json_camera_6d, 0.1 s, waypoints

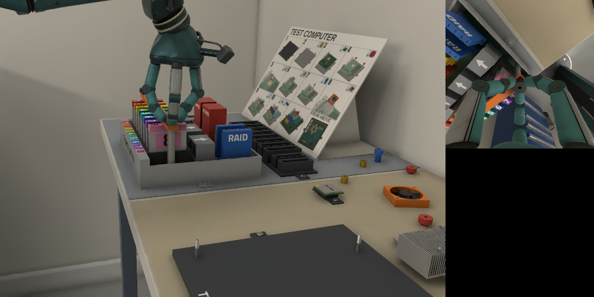R -92 -58 797, -11 96 26, -78 8 -62, 18, tips 0 -17 151, 15 9 151, -16 9 151. Base. Camera 331, 3 -95 -32
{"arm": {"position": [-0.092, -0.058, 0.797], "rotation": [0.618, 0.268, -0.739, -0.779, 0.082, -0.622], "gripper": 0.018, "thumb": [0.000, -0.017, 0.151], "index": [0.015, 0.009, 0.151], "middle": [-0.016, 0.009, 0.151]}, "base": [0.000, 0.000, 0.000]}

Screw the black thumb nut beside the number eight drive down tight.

{"arm": {"position": [-0.092, -0.060, 0.797], "rotation": [0.673, 0.256, -0.694, -0.733, 0.105, -0.672], "gripper": 0.021, "thumb": [0.000, -0.018, 0.151], "index": [0.015, 0.009, 0.151], "middle": [-0.016, 0.009, 0.152]}, "base": [-0.001, 0.000, 0.001]}
